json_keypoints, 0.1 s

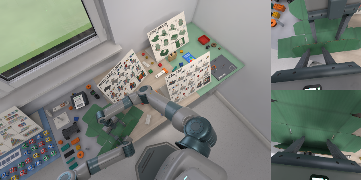R 489 -79 19, -42 1 -91, -2 -100 0, 100. L 435 -16 52, 42 -1 -91, -3 -100 0, 52. Base. Camera 211 -48 1197, 29 -31 -91, -84 -54 -8
{"right": {"points": [538.6, -79.8, 127.8, 489.9, -18.8, 18.6, 487.6, -138.7, 18.6]}, "left": {"points": [384.8, -14.0, 160.8, 434.2, -51.5, 51.9, 436.0, 20.5, 51.8]}, "base": [0.0, 0.0, 0.000]}

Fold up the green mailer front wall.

{"right": {"points": [536.5, -80.2, 122.8, 487.1, -19.3, 14.0, 484.8, -139.3, 14.0]}, "left": {"points": [380.6, -13.5, 163.6, 430.7, -50.8, 55.1, 432.3, 21.2, 54.9]}}
